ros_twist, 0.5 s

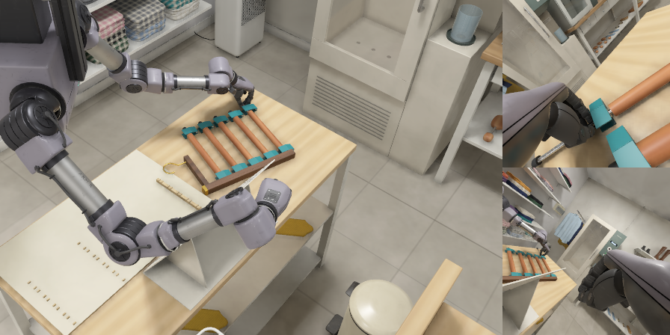R 602 -249 1142, 17 47 -87, 30 81 50, 0, tips 15 41 124, 21 51 125, 5 49 125, -12 41 60, -27 39 55. L 563 511 818, 0 0 -100, -86 -51 0, 3, tips 15 -37 124, 21 -55 125, 5 -55 126, -12 -43 55, -28 -40 51. Base. Camera 470 -1161 2231, 6 68 -73, 100 -3 5

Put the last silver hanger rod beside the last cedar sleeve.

right_twist: {linear: {x: 0.000, y: 0.000, z: 0.000}, angular: {x: 0.00, y: 0.00, z: 0.00}}
right_gripper: {position: 0.000}
right_thumb: {thumb_x: 0.000, thumb_y: 0.000, thumb_z: 0.000}
right_index: {index_x: 0.000, index_y: 0.000, index_z: 0.000}
right_middle: {middle_x: 0.000, middle_y: 0.000, middle_z: 0.000}
right_ring: {ring_x: 0.000, ring_y: 0.000, ring_z: 0.000}
right_little: {little_x: 0.000, little_y: 0.000, little_z: 0.000}
left_twist: {linear: {x: -0.005, y: -0.003, z: 0.001}, angular: {x: 0.00, y: 0.00, z: 0.00}}
left_gripper: {position: 0.000}
left_thumb: {thumb_x: 0.003, thumb_y: 0.001, thumb_z: 0.002}
left_index: {index_x: 0.000, index_y: 0.000, index_z: 0.000}
left_middle: {middle_x: 0.000, middle_y: 0.000, middle_z: 0.000}
left_ring: {ring_x: 0.000, ring_y: 0.000, ring_z: 0.000}
left_little: {little_x: 0.000, little_y: 0.000, little_z: 0.000}
cmd_vel: {linear: {x: 0.000, y: 0.000}, angular: {z: 0.000}}
